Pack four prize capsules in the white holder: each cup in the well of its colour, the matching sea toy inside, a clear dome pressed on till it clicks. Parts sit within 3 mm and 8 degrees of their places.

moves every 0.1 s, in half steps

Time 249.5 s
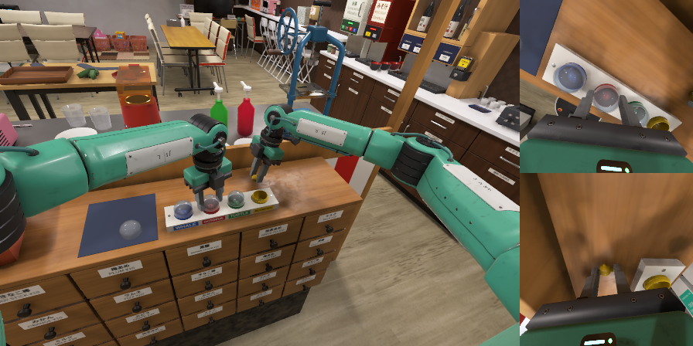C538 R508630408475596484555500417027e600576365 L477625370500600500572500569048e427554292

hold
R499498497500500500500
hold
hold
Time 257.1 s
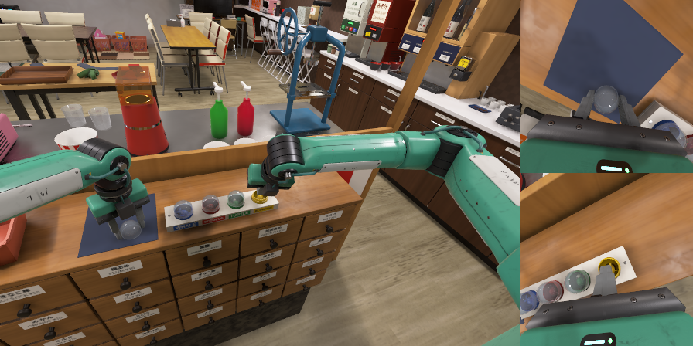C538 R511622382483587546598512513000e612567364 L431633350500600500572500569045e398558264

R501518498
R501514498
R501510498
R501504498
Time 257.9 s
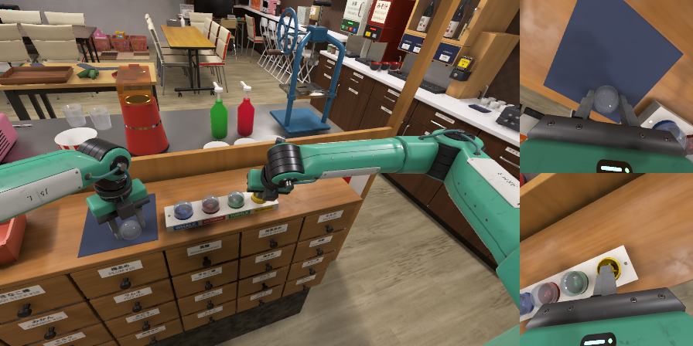C538 R511624383483587547598513513000e613569364 L431633350500600500572500569045e398558264

R499500502
hold
hold
R500496500
R500490500498500499500
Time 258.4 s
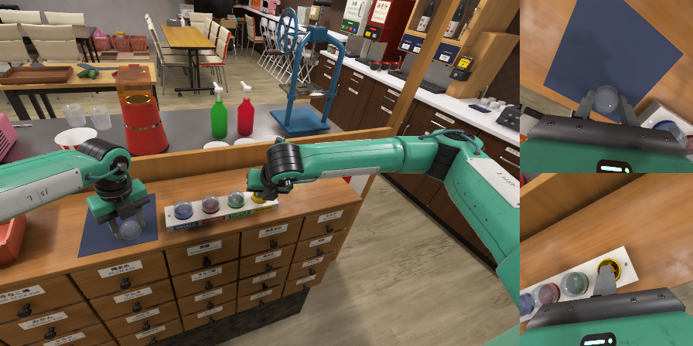C538 R511624383483587547598512513000e612569364 L431633350500600500572500569045e398558264

R500478500485500493500
R503470499468500488540
R505468497453500483540
R507474492445500480540
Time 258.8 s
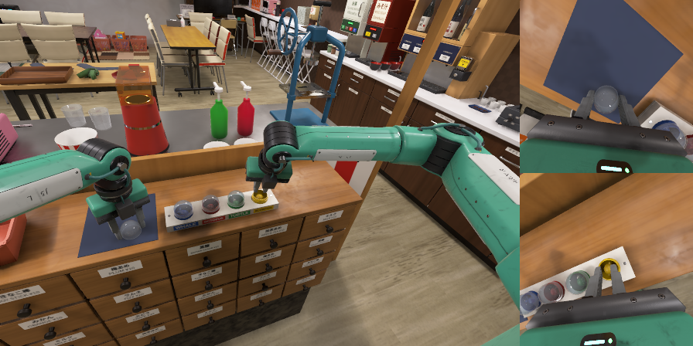C538 R511620383490595528599507511027e609565365 L431633349500600500572500569045e398558264

R504478495451500482530
R501486496463500486500
R501492498480500491500
R501496496
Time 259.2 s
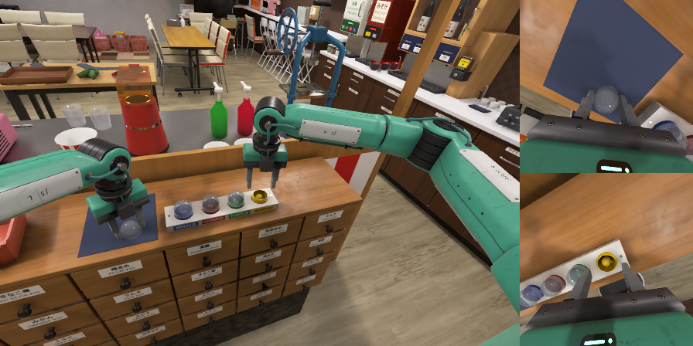C538 R511617383500600500599500511057e603564366 L431633350500600500572500569045e398558264

R503498497500502500500
hold
R503498499500500500500
hold
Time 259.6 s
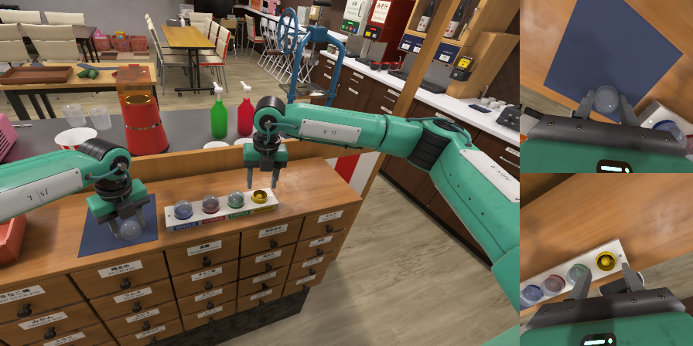C538 R511616382500600500599500510057e603564366 L431633350500600500572500569045e398558264

hold
hold
R523490501 L503478497
R547478505 L508456501e505478504
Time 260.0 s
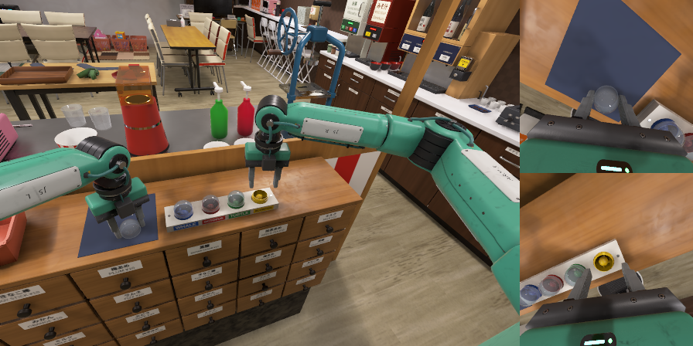C538 R514615383500600500599500511057e604564366 L431630350500600500572500569045e398557264

R573466507 L530438510e515470518
R589462510500500500540 L553432517e527470534
R597460512500500500540 L577438527e538474546
R597460512500500500540 L590450535e550474558
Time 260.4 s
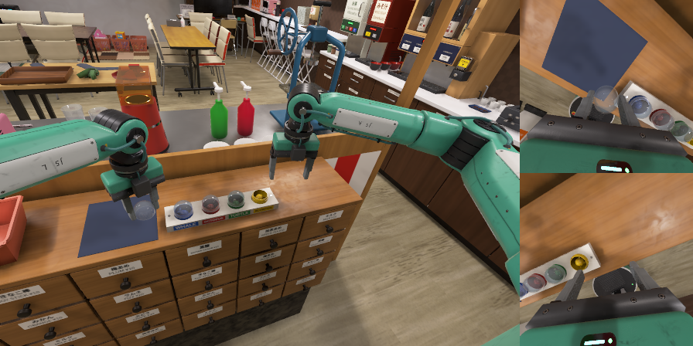C538 R532608385500600501599500511096e620561363 L443618354500600500572500569045e402550269

R597462510500500500523 L599464538e557482563
R597462510 L603472540
R597464510e569484468 L603480538
R596466510 L603484540
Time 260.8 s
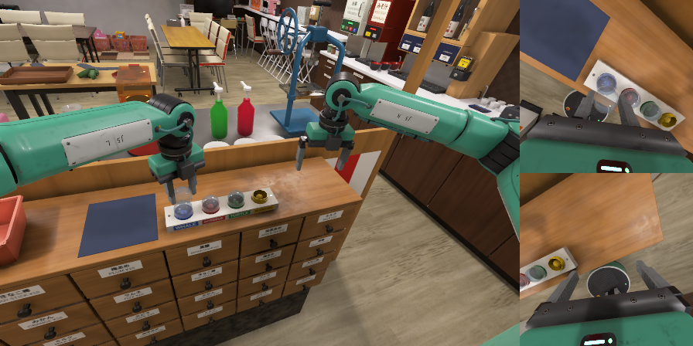C538 R553600388499600501599500511110e637559356 L464613363500600499572501569045e415547282

R585472509 L603488540
R572482506 L605492540
R549494503 L603498540
R529502501 L603500540
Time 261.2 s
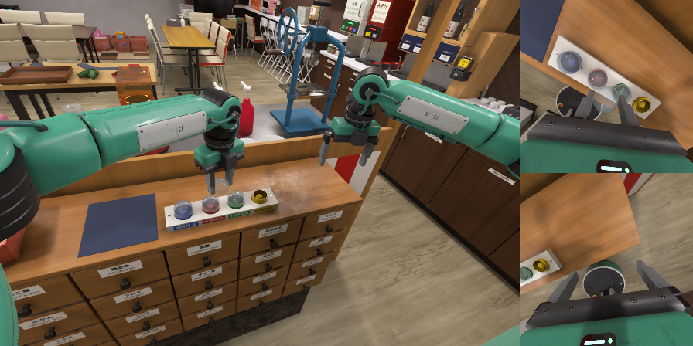C538 R567598390499600501599501511110e648558350 L487611373500600499572501569045e431548294

L601504539
L599506538e599510545
L588512533
L574514526
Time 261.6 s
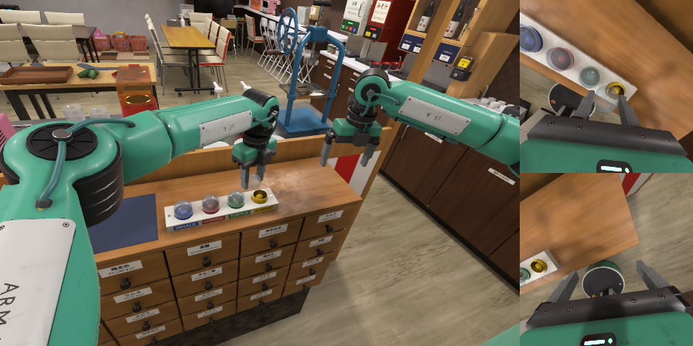C538 R567598390500600500599500511110e649558349 L506614381500600499572501569045e451549304

L546520515
R499496497 L521518507
L504512499
hold
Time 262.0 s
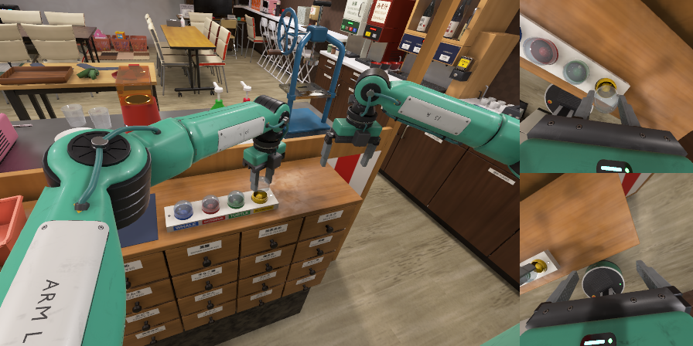C538 R567598390500600500599500511110e649558349 L511617383500600500572500569045e458552306

hold
hold
hold
L499498497
hold
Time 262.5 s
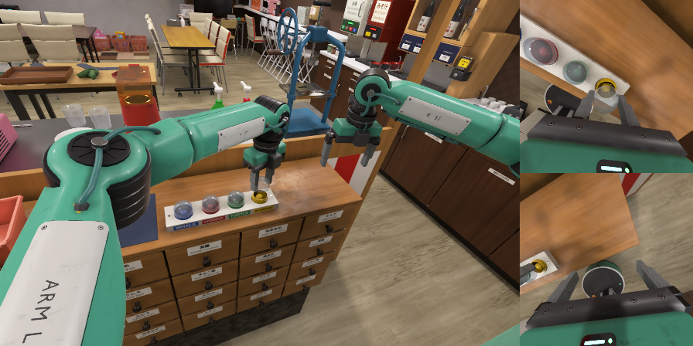C538 R567598390500600501599500511110e649558349 L511617383500600500572500569045e458553306

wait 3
L497498495
R497498497
hold
hold
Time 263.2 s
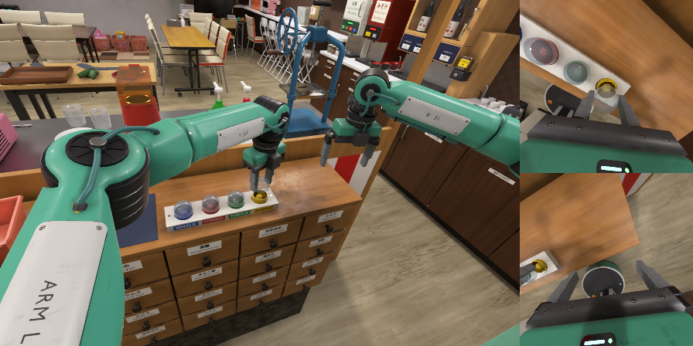C538 R567598390500600501599500511110e649558349 L511617383500600500572500569045e457552306

hold
hold
R499496496
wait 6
L499518497
L500536500
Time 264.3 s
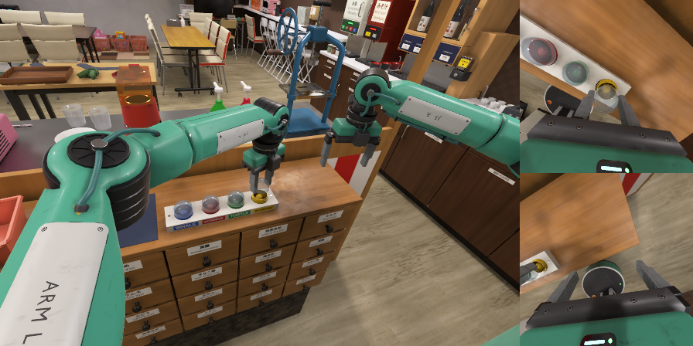C538 R567598390500600501599500511110e649558349 L511620383500600500572500569045e457553306

L500538500
L499526497
L499516496
L499506496502500501490
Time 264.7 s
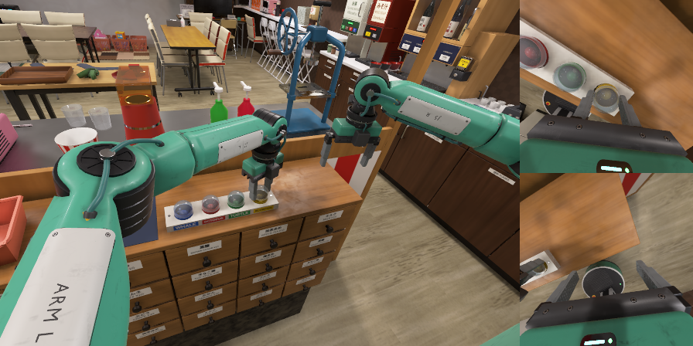C538 R567598390500600500599500511110e649558349 L511625383500600500572500569047e458557306

L499500496
L497500495
hold
hold
